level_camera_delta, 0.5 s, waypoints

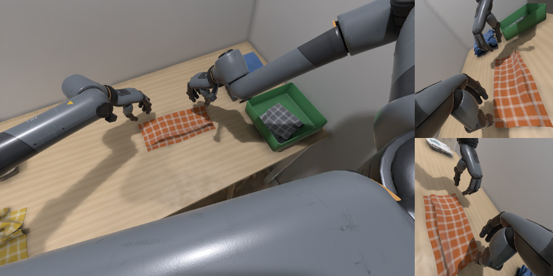R -25 554 442, 3 100 -1, -82 3 58, 32, tips 17 23 124, 26 71 125, 6 72 125, -15 71 121. L -246 577 398, -1 100 -2, -65 -2 -76, 32, tips 17 -23 123, 26 -71 125, 6 -71 124, -15 -71 121. Base. Camera 662, 0 89 46, 100 0 0

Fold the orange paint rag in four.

R493530520501466501499t500500500i500500500r500500500 L497522503502500499501t500500500i500500500m500500500r500500500 B500500500
